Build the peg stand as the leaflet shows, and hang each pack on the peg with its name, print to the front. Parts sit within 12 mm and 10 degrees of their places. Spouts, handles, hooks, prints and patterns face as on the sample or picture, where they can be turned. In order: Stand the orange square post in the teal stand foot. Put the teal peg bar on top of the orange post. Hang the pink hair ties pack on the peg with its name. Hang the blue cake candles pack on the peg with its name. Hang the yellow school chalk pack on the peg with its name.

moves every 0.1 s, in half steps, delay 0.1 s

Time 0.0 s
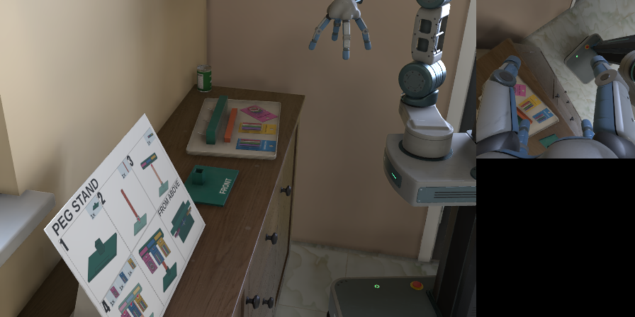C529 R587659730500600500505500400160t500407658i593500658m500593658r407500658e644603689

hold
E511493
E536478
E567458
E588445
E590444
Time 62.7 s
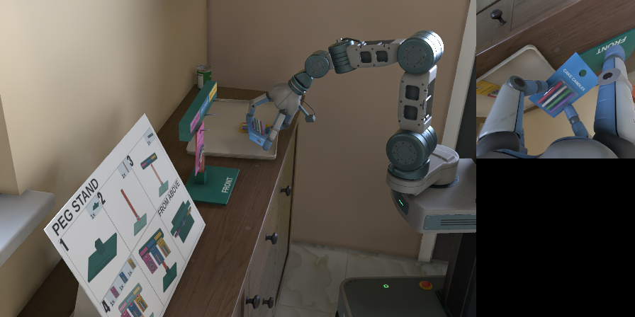C529 R520699661438577513422439487052t500467658i614500646m500538658r389500649e620627619

R495488470482524521500
R496490472480524521500
R493490471481524523500
R493492471481522523500
R491492471478522521500
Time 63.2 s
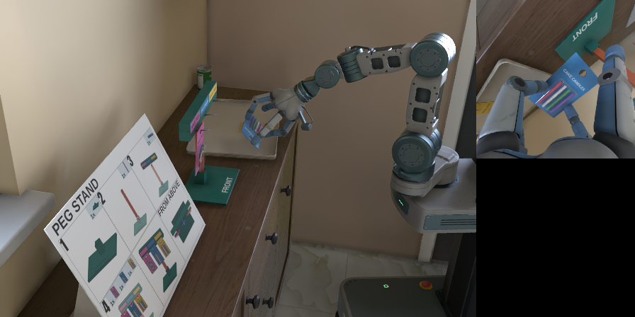C529 R518696653426566515436425516052t500467658i614500646m500538658r389500649e626626614

R491492471478520521500
R491492471478520521500
R491492471476520522500
R489494470476518522500
R487494472477518524500
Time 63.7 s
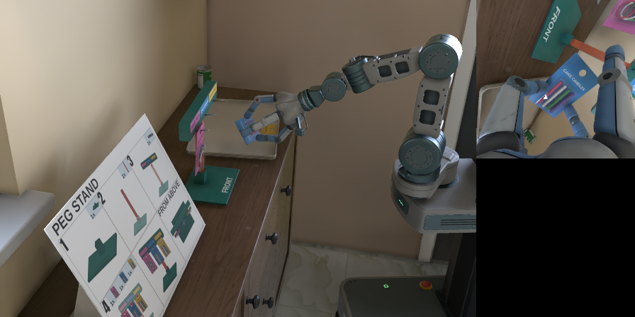C529 R515694645417553517458420543052t500467658i614500646m500538658r389500649e629626612

R487494470475516524500
R485494471474516522500
R485496473474516522500
R485496473474514522500
R485494473472512523500
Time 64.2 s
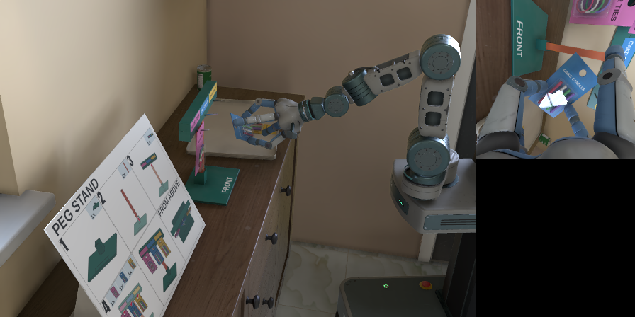C529 R511692638410539519482427566052t500467658i614500646m500538658r389500649e628627611

R483494473473510525500
R481498474473510525500
R481498474472510523500
R481496474472510523500
R482496475471508523500
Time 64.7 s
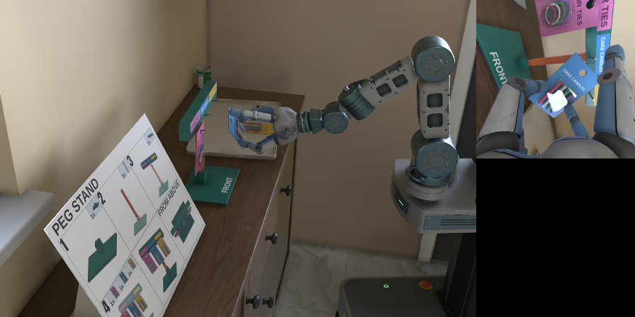C529 R506690631405524520504446584052t500467658i614500646m500538658r389500649e622628610

R480500474471506523500
R479500478471506525500
R478500476471506525500
R479500478471504523500e469530481
R479500478471502523500
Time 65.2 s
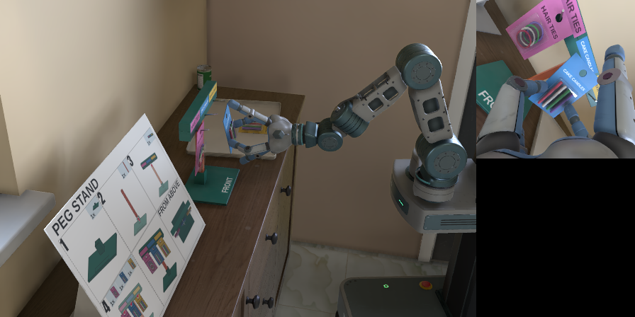C529 R500690624402508520517473595052t500467658i614500646m500538658r389500649e613633606

R479500480471502523500
R477500481472502523500
R482500486478502520500
R489500490485500514500
R493500496
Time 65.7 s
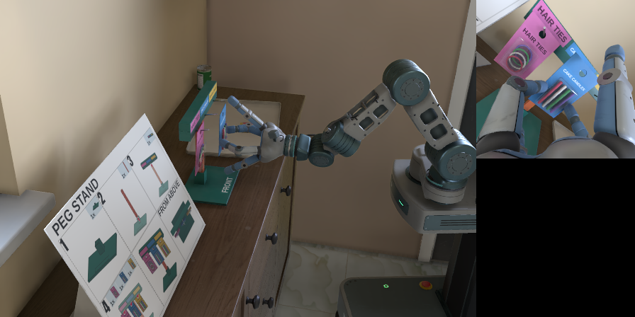C529 R495689619402495520520498598052t500467658i614500646m500538658r389500649e606641601

R496500499497500503500
hold
hold
R500500500500502500500
hold
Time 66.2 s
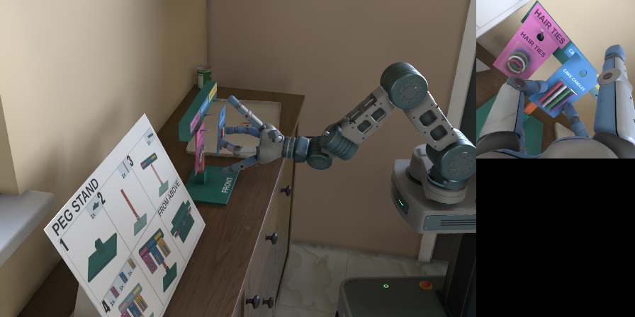C529 R495689619402494521521500598052t500467658i614500646m500538658r389500649e605642601

hold
R500500502
hold
hold
R488500503
R476502504500502502500
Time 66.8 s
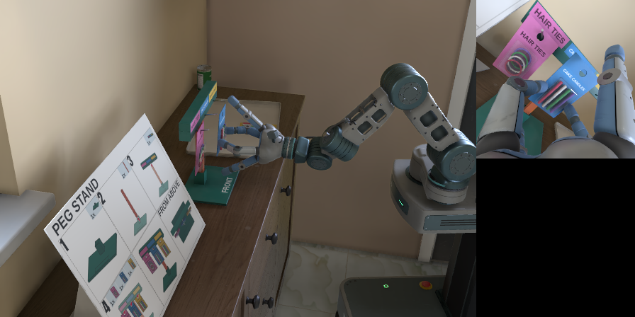C529 R494689619402494521521500598052t500467658i614500646m500538658r389500649e605642601

R470506505
R472508504
R475508506
R475506506
R484504504
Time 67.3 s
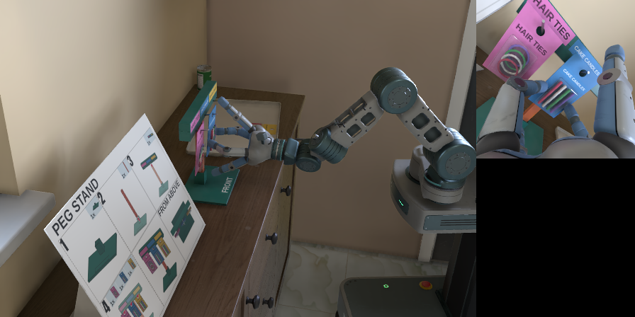C529 R487691621403493522522500597052t500467658i614500646m500538658r389500649e598646601

hold
hold
hold
R500502500
R500504500
R500504500
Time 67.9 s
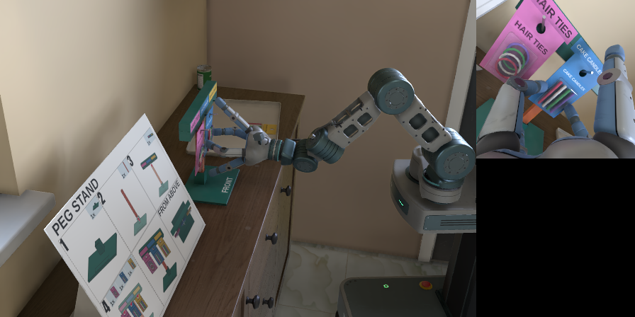C529 R486692621403493522522500598052t500467658i614500646m500538658r389500649e598646601

R500504500m500492497
R500506500t500500499i503500498m500496498r496500497
R500506500t500493500i506500495m500502499r491500493
R500506500t500489500m500507500r490500492
R500504500t500490500i506500495m500509500r490500492
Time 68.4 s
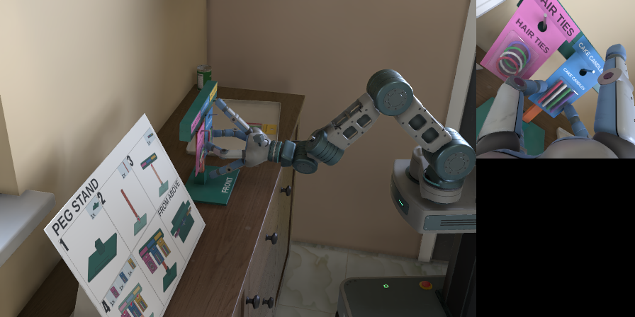C529 R486693621403493522522500598055t500463657i618500644m500537657r384500645e597647601

Ri505500495m500506500r493500494
R500504500m500503500
hold
R504500499m500499500
R518484498500500498500t500504500i499500501m500494499r501500501
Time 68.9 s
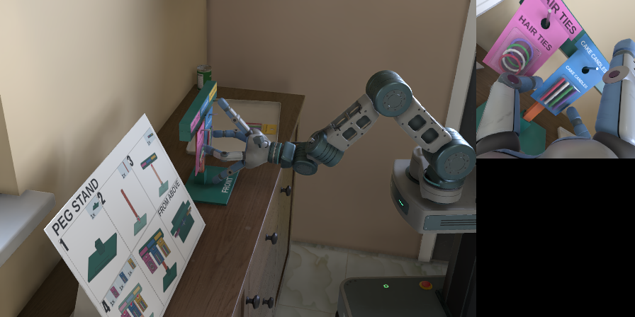C529 R486694621403493522522500598070t500455657i623500639m500545657r376500638e597647601

R537470502499500496500t500502500i501500499m500498500r500500499
R553470523497500486500t500503499i499500500m500495499r501500501
R556482548496500474500t500499500i501500499m500501500r499500499
R557492569494500464500t500499500
R555500576493500463500t500499501
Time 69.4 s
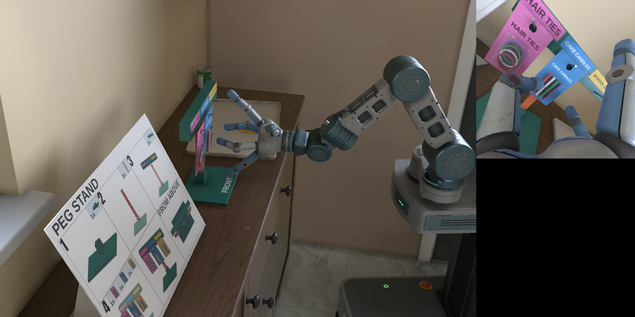C529 R497689627403506522522499597064t500458657i623500639m500541657r376500638e613633608

R550504581495498460500
R547506586495498460500
R544506590493498461500
R540508591493498461500
R534510595493498461500
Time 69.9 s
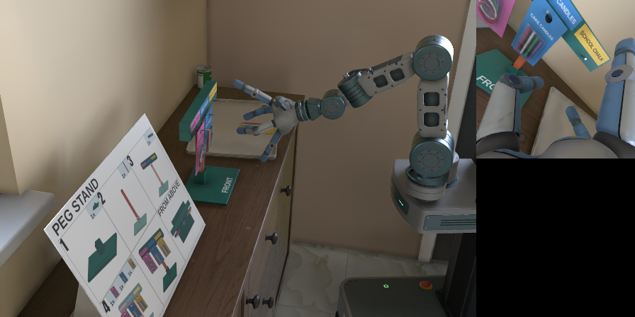C529 R511691649411541521521497598066t500457658i624500638m500542657r376500638e626627614

R533514597493498461500
R529516598493498461500
R525516597493498461500
R518518596493498461500
R516520593493498461500
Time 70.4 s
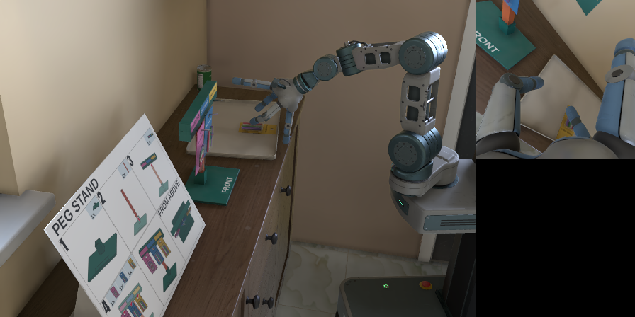C529 R519696675431570516518495598066t500457658i624500638m500542657r376500638e616627625

R511524590493498461500
R506524587491498463500
R501524582491498463500
R495526577493498463500e427534585
R490526570493498463500
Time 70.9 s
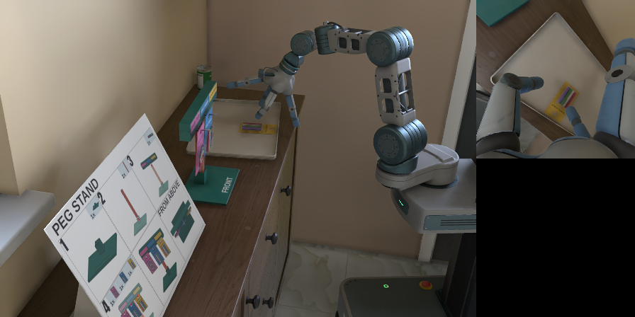C529 R521702698460591509514497599066t500457658i624500638m500542657r376500638e598632647

R484528565493498463500
R478528563493498463500
R475528553492496465500
R478522536493498471500
R483516524495498481500
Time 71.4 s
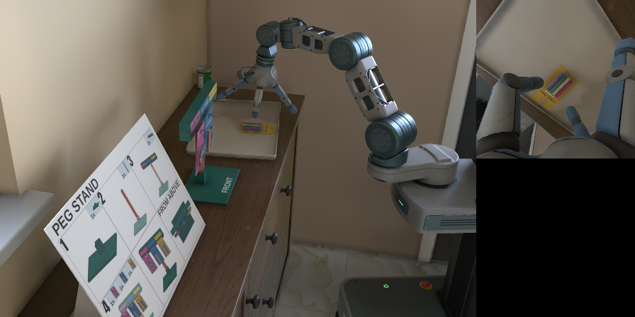C529 R518710714493600501511500599066t500457658i624500638m500542657r376500638e577646669

R488508509500498490500
R495502503501500496500
hold
hold
R500518500
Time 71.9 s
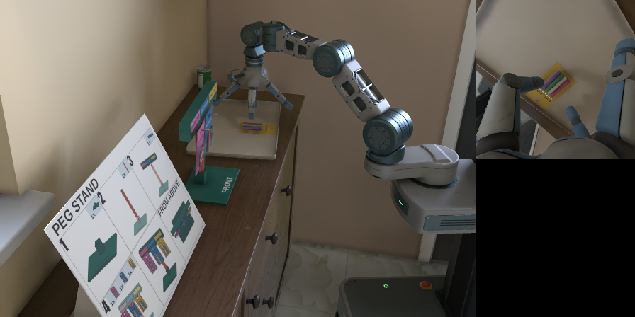C529 R516711716500600500511500599066t500457658i624500638m500542657r376500638e572649671

R499536496
R499548496
R500548498
R500544498
R500534500
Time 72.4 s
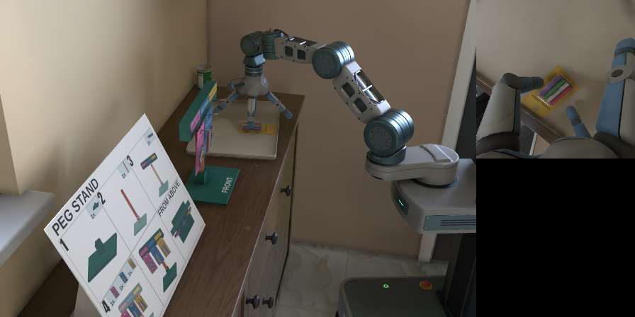C529 R516722715500600500511500599066t500457658i624500638m500542657r376500638e571651670

R500518500
R502506500
hold
R500500500t500505500m500496501
hold
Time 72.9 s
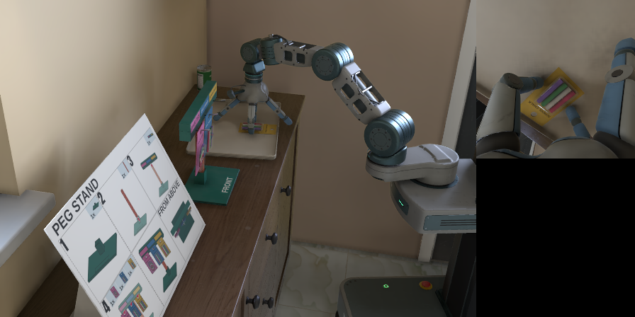C529 R516725715500600500511500599066t500457658i624500638m500542657r376500638e571652670

Rt500506500
Rt500506500m500495500
Rt500506500m500494500
Rt500506500m500494500
Rt500501499m500498499
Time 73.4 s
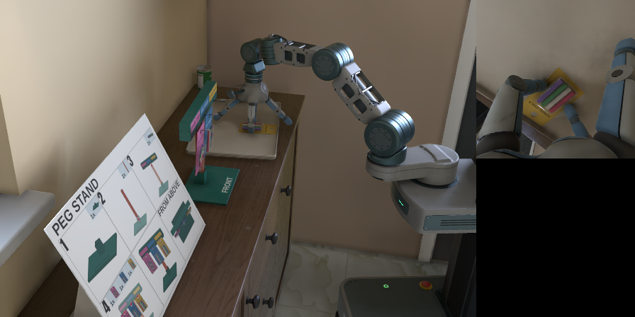C529 R516725715500600500511500599052t500466658i624500638m500537658r376500638e571652670

Rt500504498i497500502m500493497r502500502
Rt500505498i494500505m500492497r505500505
Ri493500506r507500506
Ri493500505r506500506
Ri493500505r505500504
Ri493500505r505500504
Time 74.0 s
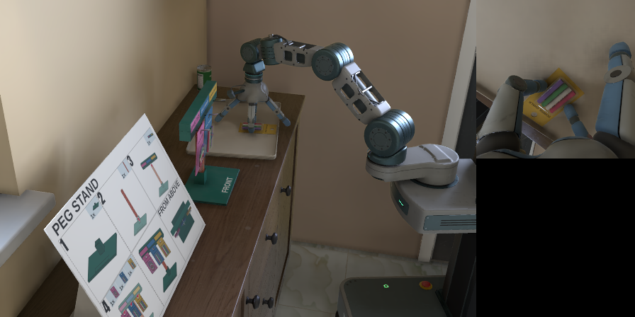C529 R516725715500600500511500599052t500466658i616500644m500537658r382500644e571652670

R500496500r502500502
R500478500500498500500i496500503
R501458498500496502500i495500503
R508458492502486508500
R513466487503474514500
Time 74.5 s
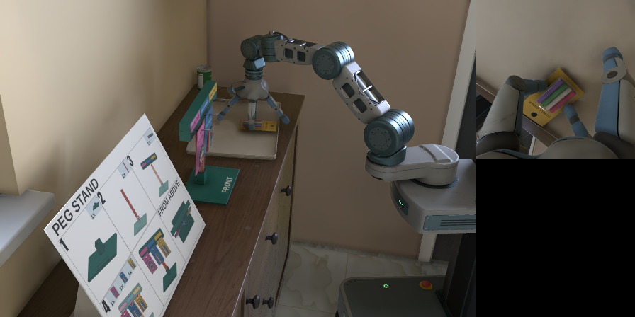C529 R516720715499600501508499600052t500466658i609500650m500537658r385500646e574649668

R517472484506468515500
R515476484506466517500
R514478482506466517500
R514478482508468517500e541478466
R514480480510468516500e537484465
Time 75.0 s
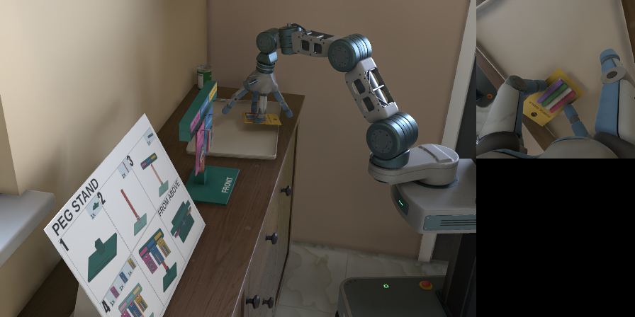C529 R519713711483598503479493597052t500466658i607500650m500537658r385500646e585641660

R513480478509468514500
R511482479509468514500
R510482479512468516500
R509482475514470515500
R508482473516470515500
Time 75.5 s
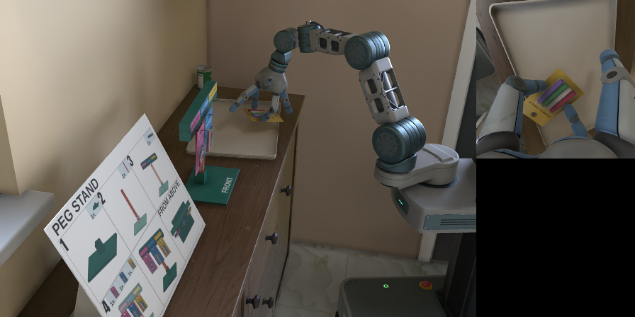C529 R522708705467594506453478586052t500466658i607500650m500537658r385500646e595636651

R506484474516470515500
R506484474515470513500
R504484472517470512500
R504484472518470514500
R503484470518472514500
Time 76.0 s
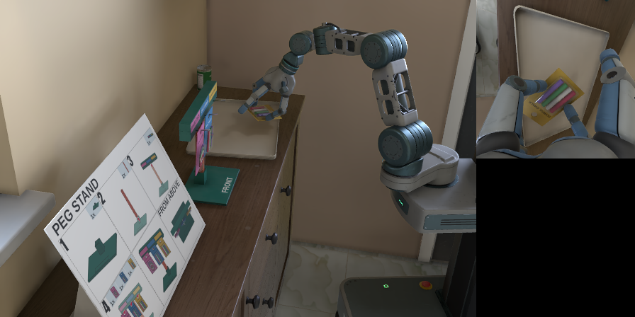C529 R523704699455589509437461567052t500466658i607500650m500537658r385500646e602633644

R501486471520472514500
R499486469522472513500
R499488469522474513500
R499488469524474513500
R499488467524474513500
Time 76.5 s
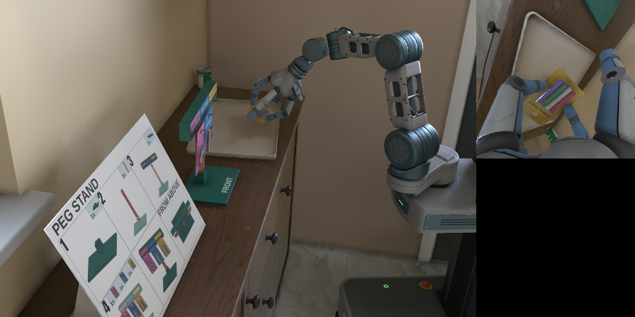C529 R523699690440579512429440537052t500466658i607500650m500537658r385500646e611630633

R497488468524476513500
R497490468526476513500
R495490468526476513500
R495490468526478513500
R492492467527478512500
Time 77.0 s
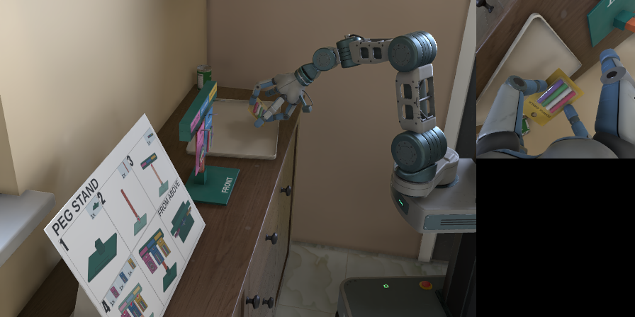C529 R521696681428568514432427505052t500466658i607500650m500537658r385500646e617629627

R492492467529478512500
R492492467530480514500
R491492469530482514500
R490492467529482512500
R488492468529482512500
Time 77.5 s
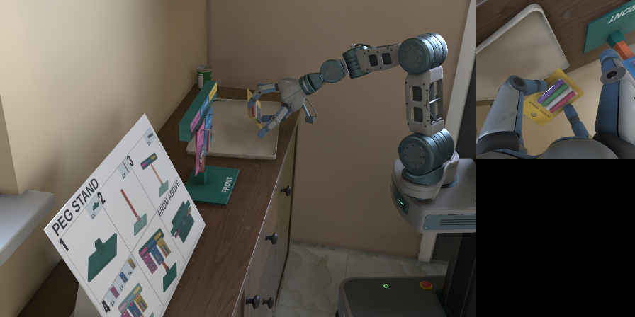C529 R519694672418554516443423472052t500466658i607500650m500537658r385500646e622628622

R488494468531484511500
R486496468532484513500
R486494466532486513500
R484496469531488511500
R484496467533488511500
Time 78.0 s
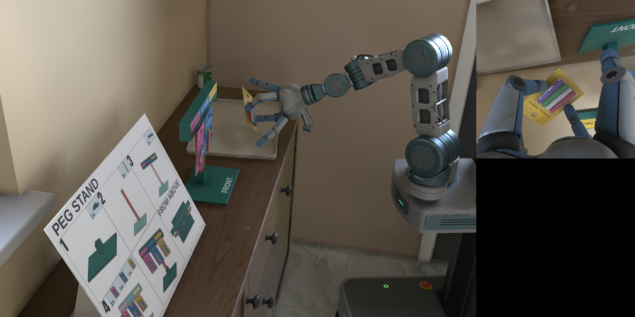C529 R515692664410540517458430442052t500466658i607500650m500537658r385500646e624628620

R485496471536488512500
R483496471534488513500
R483498471533490511500
R481498472533492511500
R481498472536492512500e488516503
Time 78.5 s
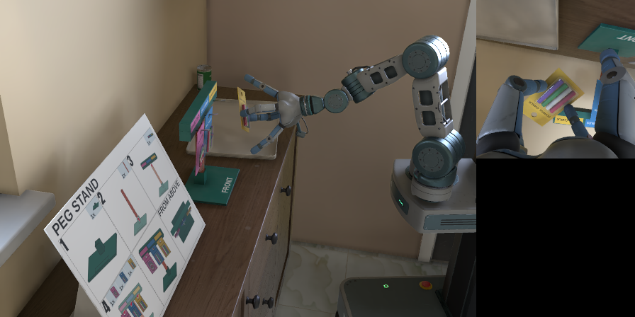C529 R510690656405525518471449419052t500466658i607500650m500537658r385500646e621630620

R480498474536494512500
R480498474536496512500
R477500472535496510500
R478502476535498510500
R478500476536498512500
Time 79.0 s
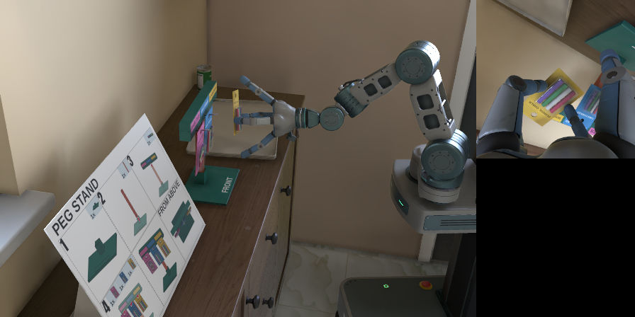C529 R504690649402508519480476405052t500466658i607500650m500537658r385500646e616635620

R479500478533498511500
R484500483527500508500
R489500488518500506500
R492500494509500504500
R496500499
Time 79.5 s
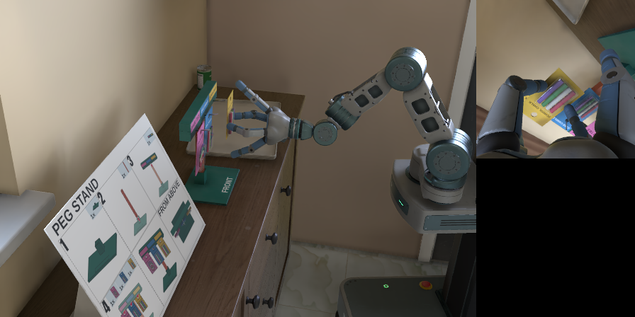C529 R500689644402496518482499402052t500466658i607500650m500537658r385500646e610639620

R498500500502500501500
R500500500
hold
hold
R490500502500498500500
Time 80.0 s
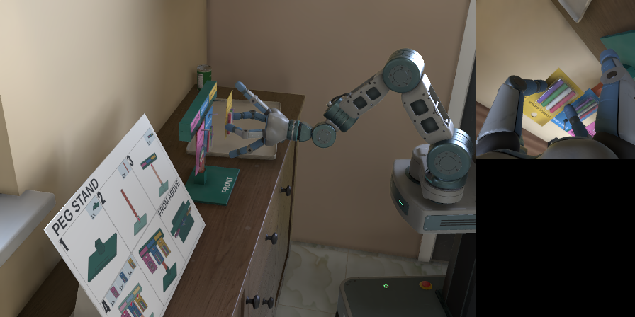C529 R500689644402495518482500402052t500466658i607500650m500537658r385500646e610639621

R479502505
R473506508
R475508506
R476508504
R477506505
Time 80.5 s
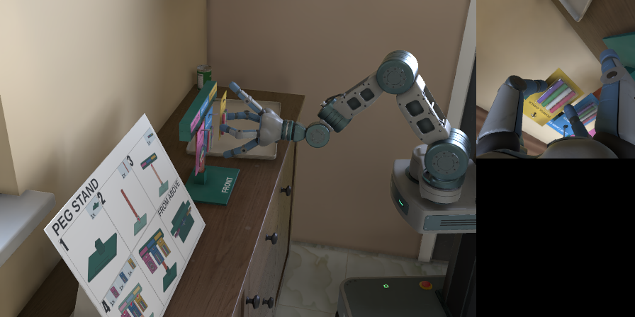C529 R494690645402495518482500402052t500466658i607500650m500537658r385500646e605642622

R484504502
hold
R502500500
hold
hold
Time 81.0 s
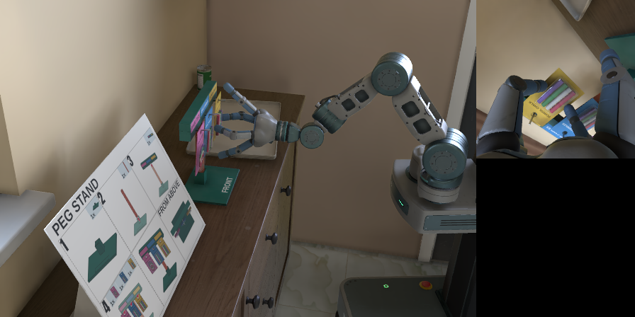C529 R492691646402495518482500402052t500466658i607500650m500537658r385500646e603642622

R500502500
R500504500
R500506500
hold
R500504500t500502499i504500498m500496499r498500498
R500504500t500496499i512500492m500502499r494500495
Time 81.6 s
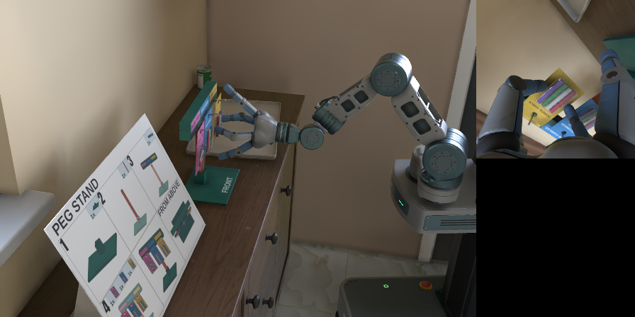C529 R492692645402495518482500402052t500466658i607500650m500537658r385500646e602643623

R500504500t500492500i515500489m500506500
R500504500t500492500m500507500r494500495
Ri508500493m500505500r495500495
R500502502m500502500
R500502502i502500498
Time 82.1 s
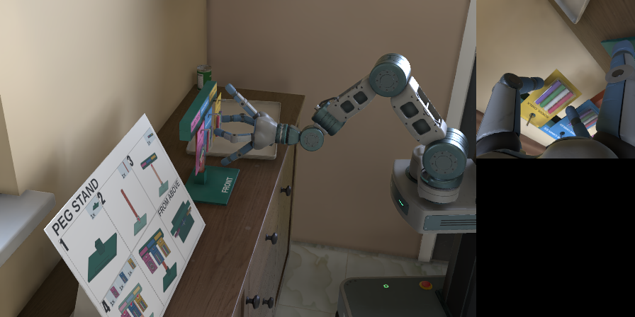C529 R492693645402495518482500402066t500457657i623500639m500542657r377500639e602644623

R504504499
R523502495
R549498491
R571486486
R579476486
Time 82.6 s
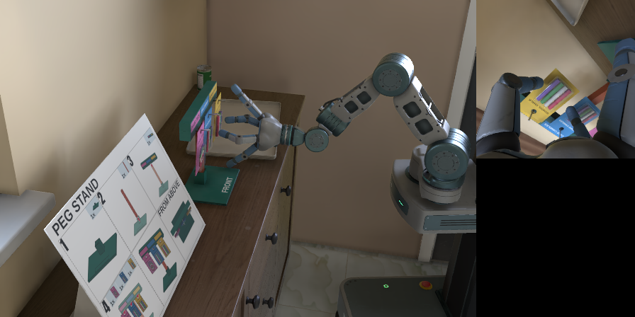C529 R499693644402495518482500402067t500457657i624500638m500543657r376500638e609641622

R575458487
R567446488
R555450487
R541462490
R522476497
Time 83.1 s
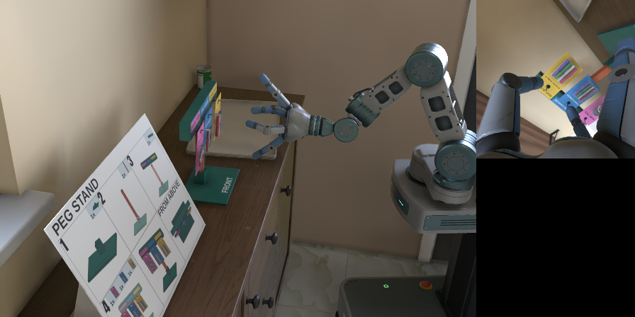C529 R517682641402495517482500402067t500457657i624500638m500543657r376500638e627632617

R508488500
hold
hold
hold
R500500500
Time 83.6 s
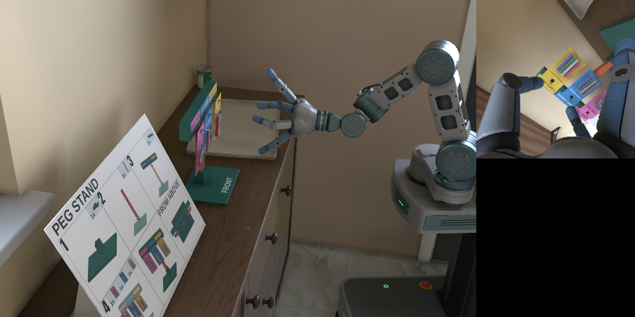C529 R518680640402495518482500402067t500457657i624500638m500543657r376500638e629632616

hold
hold
hold
hold
hold
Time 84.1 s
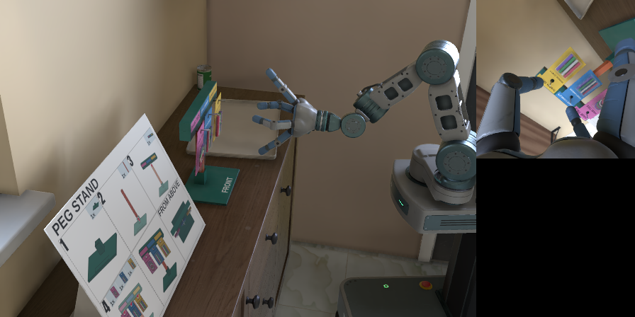C529 R519680640402495518482500402067t500457657i624500638m500543657r376500638e629632616

done
